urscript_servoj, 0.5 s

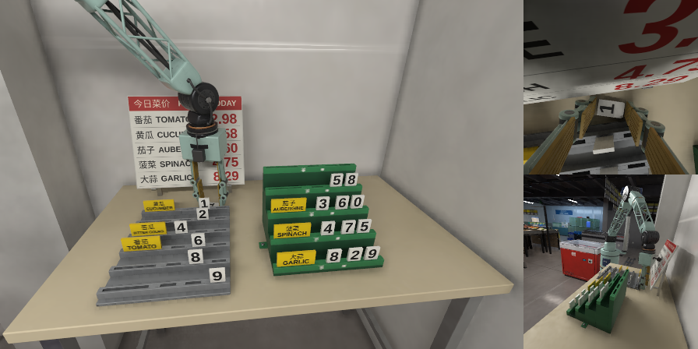R joints -38 45 91 4 39 -39, 710 550 19, 3 8 -100, 96 -27 1, 59. Torso joints 24. Base. Camera 783 -219 456, 11 90 -41, 99 -12 1
servoj([-0.6631, 0.7927, 1.5957, 0.0710, 0.6793, -0.6869])
rq_move(169)
set_torso([0.024])
set_base([0.000, 0.000, 0.0000])

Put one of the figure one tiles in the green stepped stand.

servoj([-0.6659, 0.7930, 1.5968, 0.0588, 0.6759, -0.6667])
rq_move(227)
